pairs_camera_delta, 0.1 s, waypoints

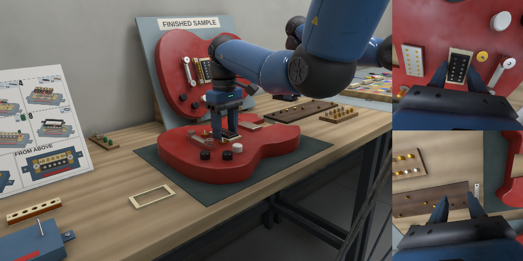R 343 -128 989, 5 94 35, -81 24 -53, 45. L 82 3 787, 5 94 35, -81 24 -54, 47. Base. Camera 340, -5 -94 -35

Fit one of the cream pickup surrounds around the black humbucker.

R: position x=+0 y=+0 z=-1 rotation rx=-0.1 ry=+0.0 rz=+0.0 | L: position x=+0 y=+0 z=+0 rotation rx=+0.0 ry=+0.2 rz=+0.2 grip=+8 | base forward=+0 left=+0 turn_left=+0.0
